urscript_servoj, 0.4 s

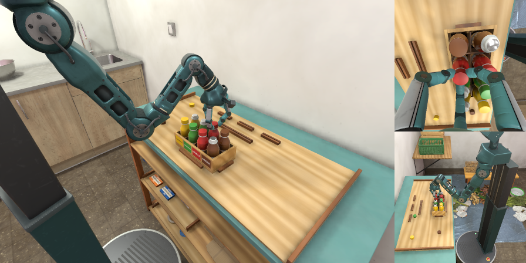R joints 31 19 118 -12 -98 -167, 425 -237 146, 0 -1 -100, -64 77 0, 23, tips 0 -19 150, 18 10 150, -17 10 150. Torso joints 784. Base. Camera -151 -586 577, 66 49 -57, 58 -82 -4
servoj([0.5445, 0.3385, 2.0546, -0.2138, -1.7146, -2.9201])
rq_move(215)
set_thumb([0.000, -0.019, 0.150])
set_index([0.018, 0.010, 0.150])
set_middle([-0.017, 0.010, 0.150])
set_torso([0.784])
set_base([0.000, 0.000, 0.0000])

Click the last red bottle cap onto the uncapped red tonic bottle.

servoj([0.5499, 0.3241, 2.0506, -0.2097, -1.6959, -2.9200])
rq_move(218)
set_thumb([0.000, 0.009, 0.134])
set_index([-0.017, -0.010, 0.124])
set_middle([0.018, -0.010, 0.123])
set_base([0.000, 0.000, -0.0005])
